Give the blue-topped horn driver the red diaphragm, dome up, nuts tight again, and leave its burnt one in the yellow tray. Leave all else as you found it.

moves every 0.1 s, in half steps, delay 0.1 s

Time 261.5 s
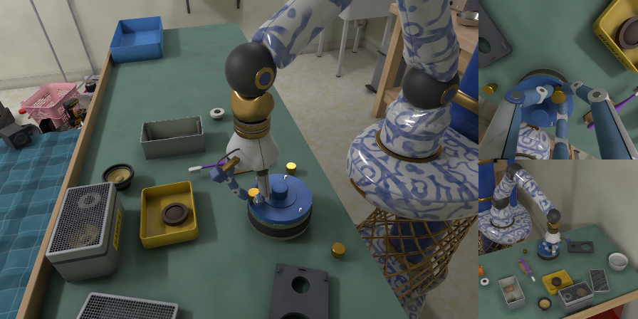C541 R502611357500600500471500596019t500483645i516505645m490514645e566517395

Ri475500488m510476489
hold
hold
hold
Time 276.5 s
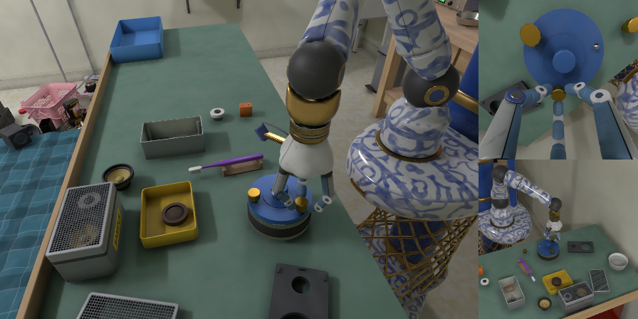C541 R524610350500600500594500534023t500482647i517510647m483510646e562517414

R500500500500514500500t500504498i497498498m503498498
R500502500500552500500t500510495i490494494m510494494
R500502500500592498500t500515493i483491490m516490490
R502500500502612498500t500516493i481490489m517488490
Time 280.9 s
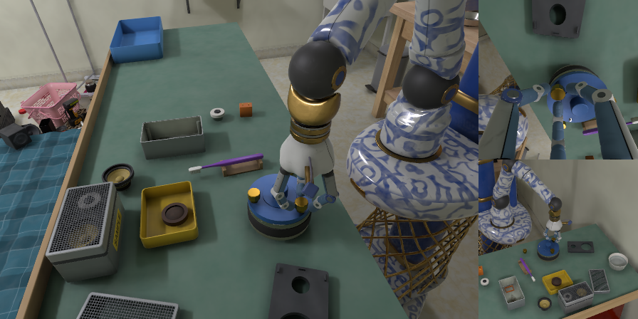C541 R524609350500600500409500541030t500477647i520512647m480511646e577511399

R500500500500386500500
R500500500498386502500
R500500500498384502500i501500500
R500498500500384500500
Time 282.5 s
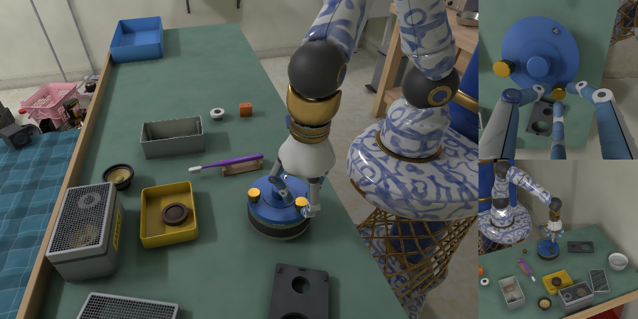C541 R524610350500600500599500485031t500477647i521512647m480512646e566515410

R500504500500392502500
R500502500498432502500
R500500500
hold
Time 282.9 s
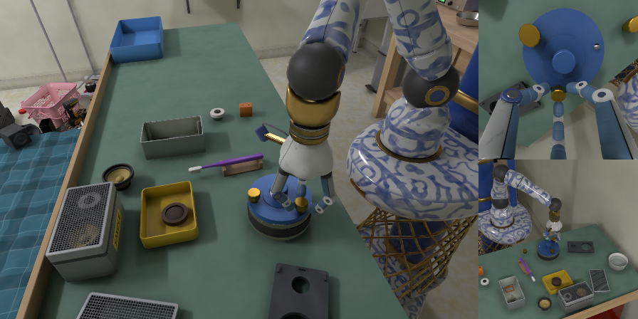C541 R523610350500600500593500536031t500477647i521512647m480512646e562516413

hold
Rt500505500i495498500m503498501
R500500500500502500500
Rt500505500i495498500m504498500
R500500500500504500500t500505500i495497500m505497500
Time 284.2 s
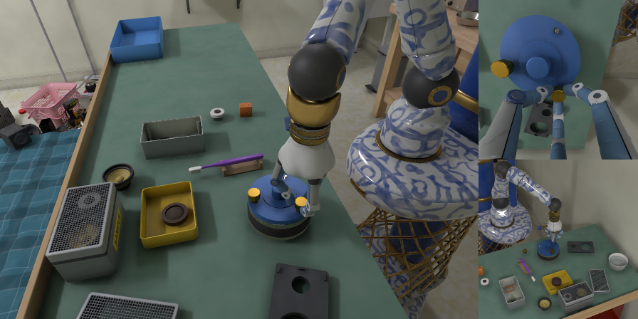C541 R524611350500600500585500447019t500483646i515509646m485509646e568513407

R500498500500616498500
R500498500500616498500e509496489
R500498500500616498500
R500498500502616500500
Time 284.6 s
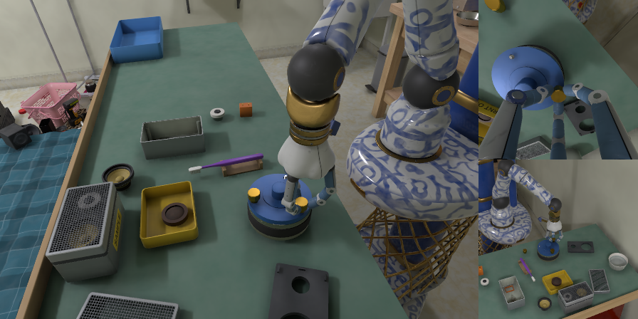C541 R524611350501600500515500401019t500483646i515509646m485509646e571512404

R500498500502616500500
R498498500500616498500
R498498500500616498500
R498498500500616498500
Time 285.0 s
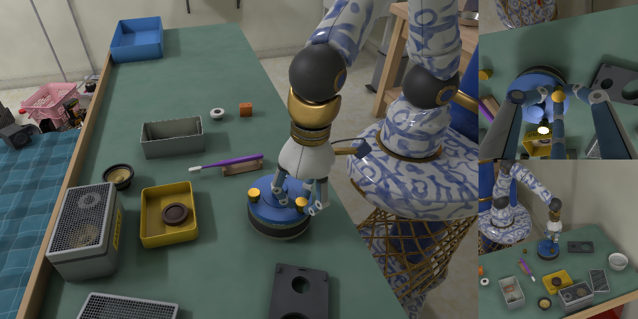C541 R524610350500600500435500424019t500483646i515508646m485509646e574512401

R500498500500616500500
R500500500500618500500
R498500500500618500500
R498498500502616498500
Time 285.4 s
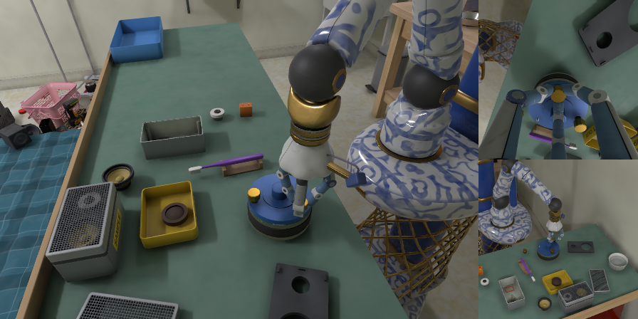C541 R524611350500600500400500501019t500483646i515508646m485509646e576511399

R500498500500616498500
R500500502500616500500
R500498502500616500500
R500498500502616500500e502500496
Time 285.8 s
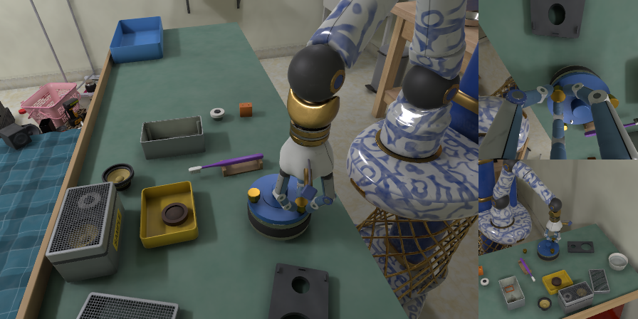C541 R524611349500600500435500576019t500483646i515508646m485509646e578511397

R500498500502616500500
R500498502500616500500
R500498502500616500500
R500498500500608498500
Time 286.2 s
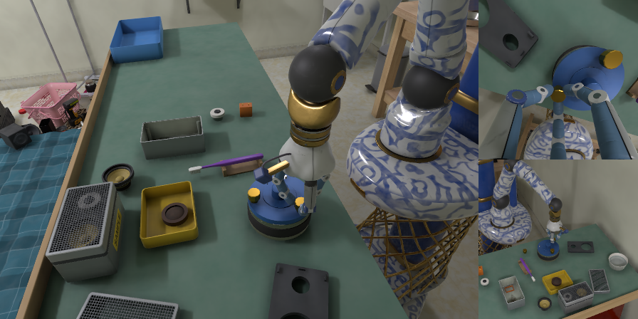C541 R524610350500600500516500599019t500483646i515508646m485509646e579511396

R500498500500570500500
hold
R500498502500504500500
Rm517489490
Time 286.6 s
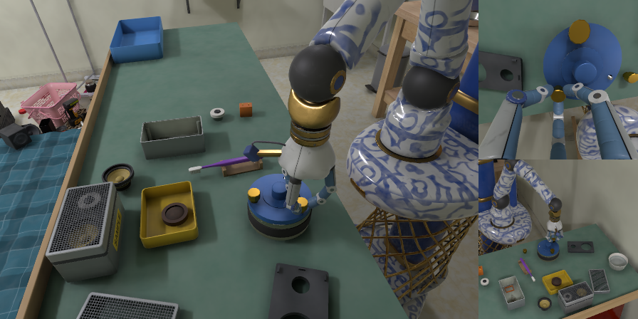C541 R524611350500600500555500584019t500483646i515509646m485509646e580511395

Rt500511495i486493493m513491493
R500498500500498500500t500504498i495497498m505497498
R500498500500494500500t500499500i501500500m500501500
R500496500500488500500t500499500i501500500m499501500
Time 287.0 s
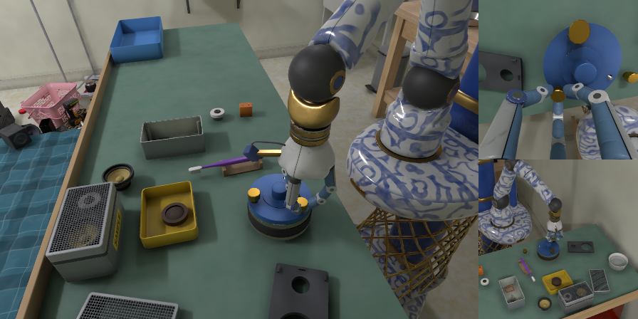C541 R524610350500600500554500584020t500482646i515509646m484509647e579511395

R500494500500474500500t500498500i502501500
R500496500500438500500m499501499
R500498500500404500500t500497499i503502499m498502499
R500500502500390500500t500498500
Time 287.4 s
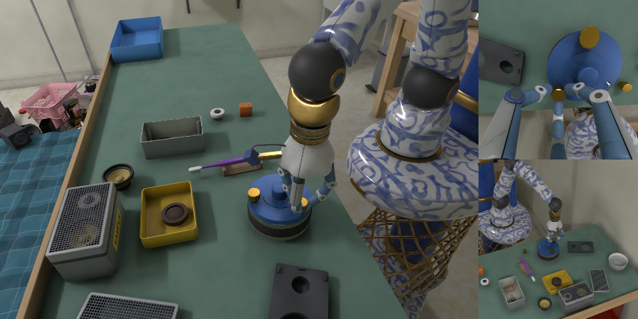C541 R524610349500600500523500597025t500480647i517510647m482510646e579511396

R500500502500386502500t500498500i502501500
R502500500498386502500
R500500500500384500500t500499500m499500501
R500500500500384500500t500499500
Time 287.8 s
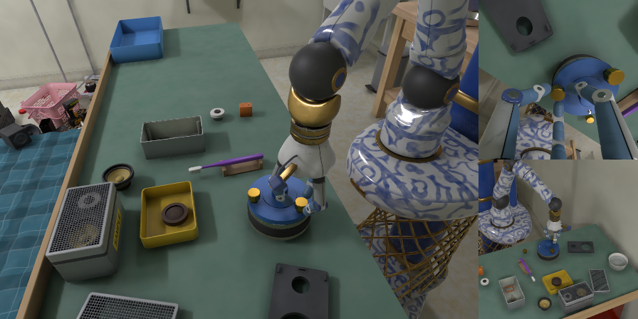C541 R524610350500600500443500582029t500478646i520511646m481512646e578511398

R500500500500386500500
R500498500498386500500
R500498500498386500500i501500500
R500500500500384500500
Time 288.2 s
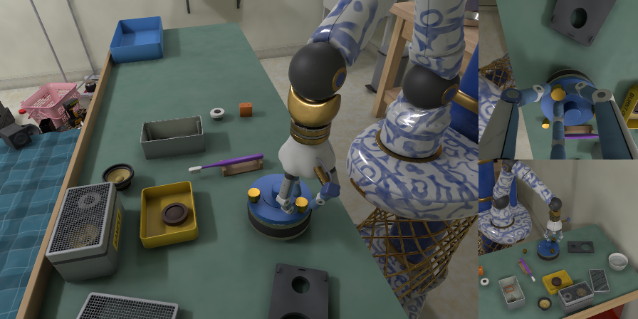C541 R524610350500600500401500511030t500477646i520511646m480512647e576511399

R500500500500384502500
R500500500500384502500
R502500500500386500500
R500500500500386500500
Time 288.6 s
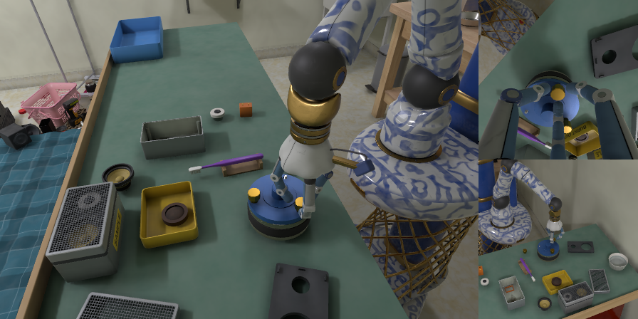C541 R524610350500600500427500432031t500477646i521511646m480512647e574512401

R498500500498386500500e486504518
R500498500498386502500
R500498500500386502500
R500500500500384502500
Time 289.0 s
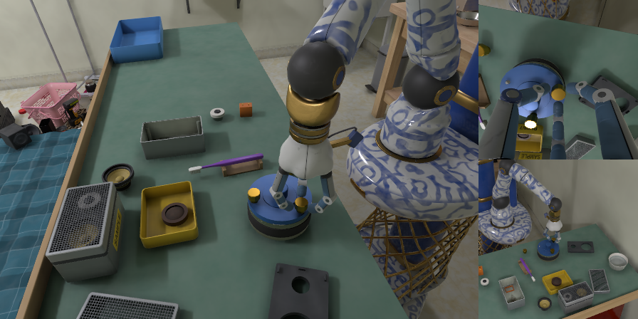C541 R524610350500600500503500400031t500477646i521511646m480512647e572512405

R500500500500384500500
R500500502500386500500
R500500500498386502500
R500500500498386502500
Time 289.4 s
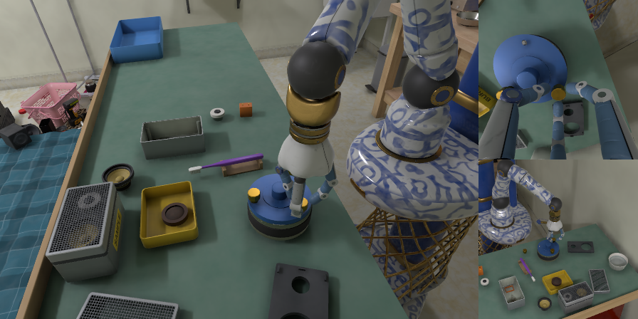C541 R524610350500600500577500437031t500477646i521511646m480512647e569513408

R502500502500386502500e477510523
R500504500500386502500
R500506500498394502500
R500502500500432500500
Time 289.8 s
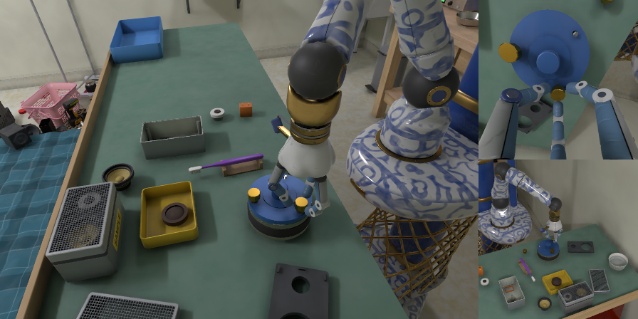C541 R524610350500600500599500516031t500477646i521511646m480512647e563516413

R500500500500474500500
R500500500
hold
hold
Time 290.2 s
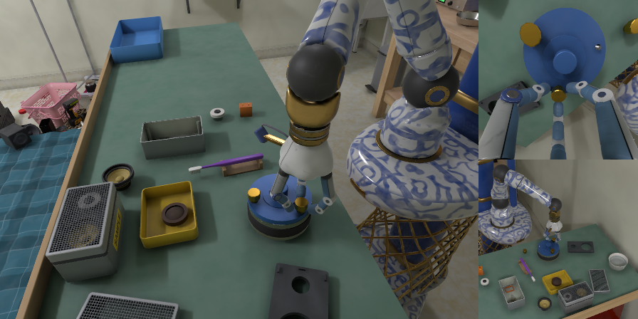C541 R524611350500600500593500536031t500477646i521511646m480512647e562516413

hold
R500500500500502500500t500505500i496498500m505497500
hold
R500500500500502500500i496498500m505497500
R500500500500504500500t500502500i496498500
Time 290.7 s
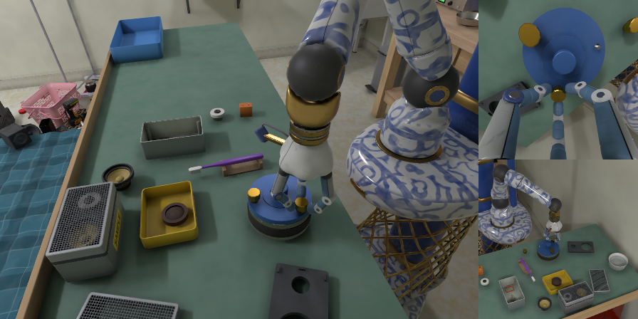C541 R524611350500600500594500535024t500481647i518510646m483510647e563516413

R500498500500504500500t500499500i496498500m501500499
R500500500500512500500t500504498i496498498m506496497
R500500500500552500500t500509496i490494494m512492493
R500500500502594498500t500512495i487493492m515491492
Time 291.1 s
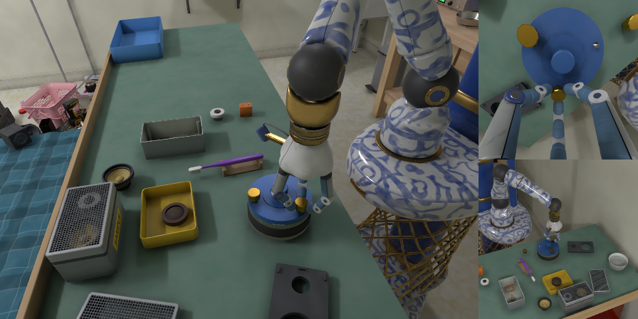C541 R524611350500600500597500526022t500481646i516508647m484510647e564515412

R500500500502612498500i486494493m515490492
R500498500500616498500t500512495i484494492m516489491
R500498500500616500500t500513494i482493491m517488490
R500500500502616498500i481492490m518487489
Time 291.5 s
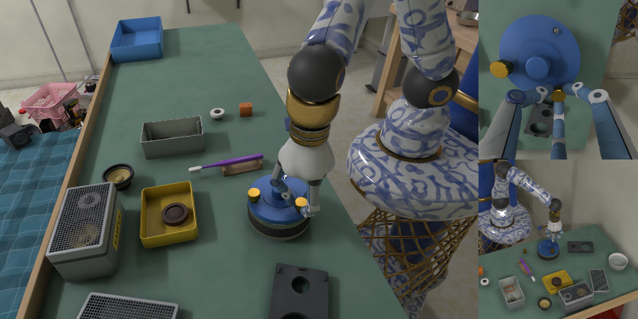C541 R524611350500600500584500446019t500483646i516508646m485510646e569513407

R500498500502616498500
R500498500500616498500i481493490
R500500500500616500500
R500500500502616500500
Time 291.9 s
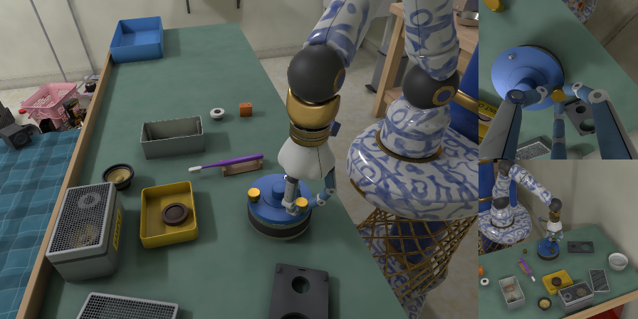C541 R524611350500600500515500401019t500483646i516507646m486510646e572512404

R500498500500616498500
R500498500500616498500
R500500500500616498500
R500500500500616498500
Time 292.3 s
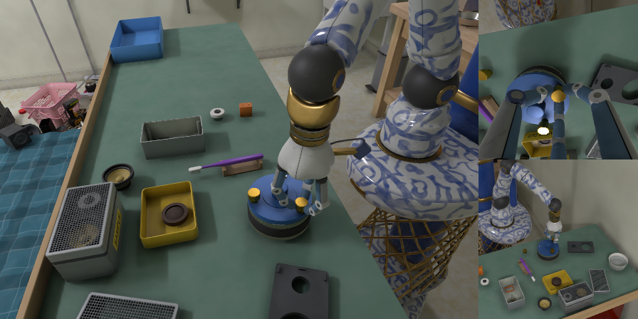C541 R524611350500600500434500424019t500483646i516507646m486510646e574512401

R500500500500616500500
R500500500502618500500t500514493i480494490m517486489
R500500500500616498500
R500500500500616498500e502500496
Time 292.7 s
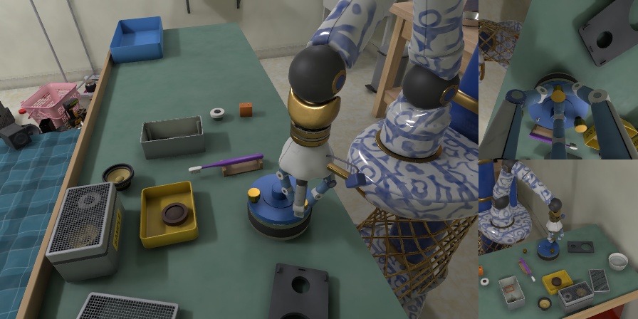C541 R524611350500600500400500501019t500483646i516508646m486510646e576511398

R500498500500616500500
R500500500500616500500
R500500500500616500500
R500498500500616498500
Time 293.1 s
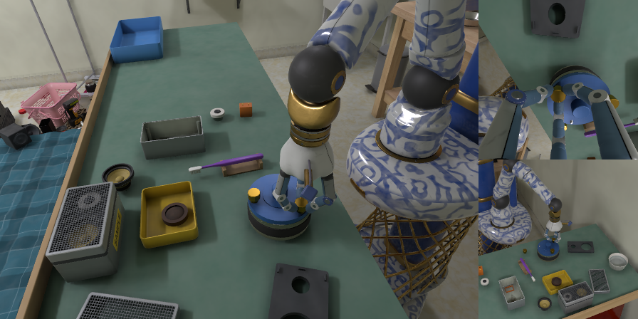C541 R524611350500600500435500576019t500483646i516508646m485509646e578511397

R500498500500616498500
R500500500502616500500
R500500500502616500500
R500498500500608500500
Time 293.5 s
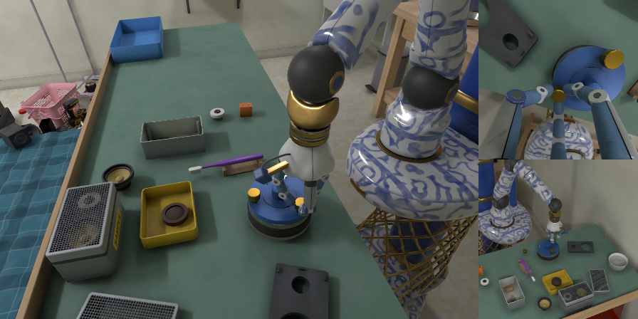C541 R524611350500600500516500599019t500483646i516508646m485509646e579511395

R500498500500568500500
R500498500500526500500i481495490
Rt501512495i483497492m515488491
Rt501509496i486498494m512489493
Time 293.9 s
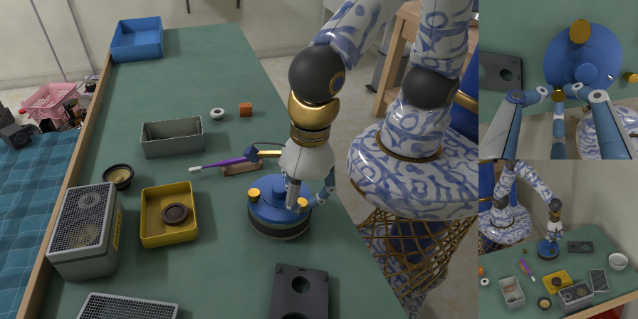C541 R524611350500600500555500584019t500483646i515508646m485510646e580511394

hold
hold
R500498500500498500500t500505498i493498497m507495496
R500498500500496500500t500501500i500499500m501500500
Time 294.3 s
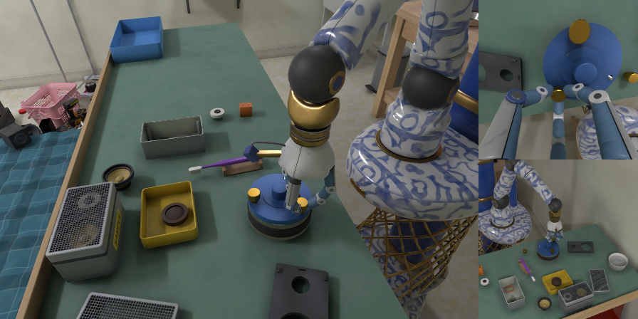C541 R524611350500600500554500584019t500482646i515510646m485509647e580511394

R500496500500488500500t500499500i501500500m500501500
R500494500500474500500t500498500i502500500m499501500
R500494502500440500500t500498499i502500499m499501499
R500498502500404502500t500497499i502500499m498501499
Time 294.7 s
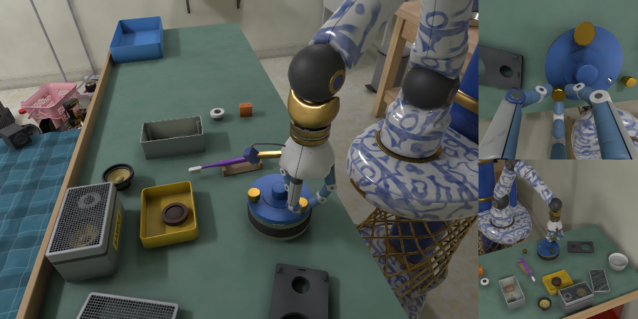C541 R524610349500600500541500591024t500480647i517511646m483511647e580511395

R500500500500388502500t500498500i502501500
R500500500500386500500m497501500
R500500500500386500500t500499500
R500500500498384500500t500499500i501501500
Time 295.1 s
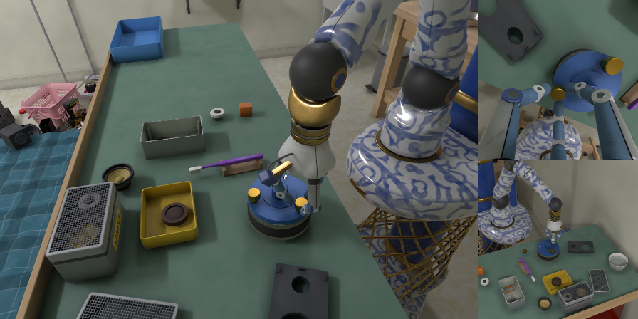C541 R524610350500600500461500592028t500478646i519511646m481512646e578511396

R502498500498384500500
R500498500500384500500i501500500
R500500500500386502500
R500500500500386500500e488502515
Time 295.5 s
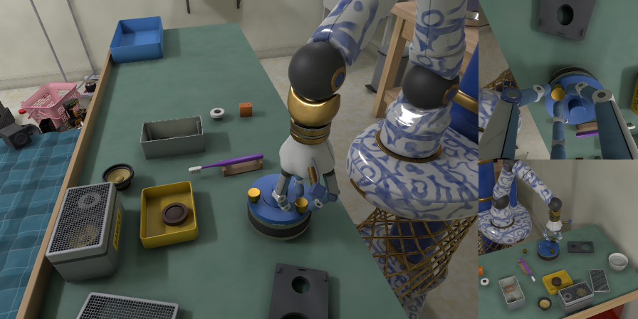C541 R524610350500600500405500531030t500477646i519511646m480512647e577511398

R500500502500384500500
R500500500498386500500
R500500500498386500500
R500500500500386502500
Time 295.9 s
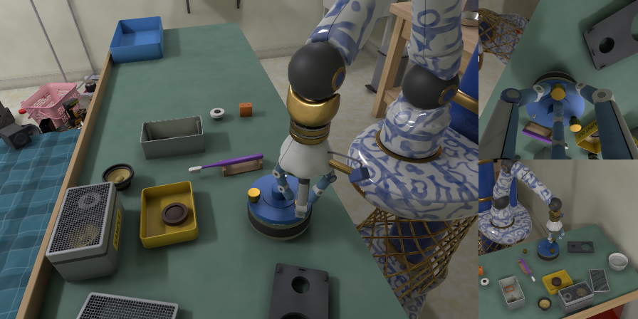C541 R524610350500600500414500449030t500477646i520511646m480512647e575512401

R500500500500384502500
R500498500500384500500
R500498500500386500500
R500500500498386502500
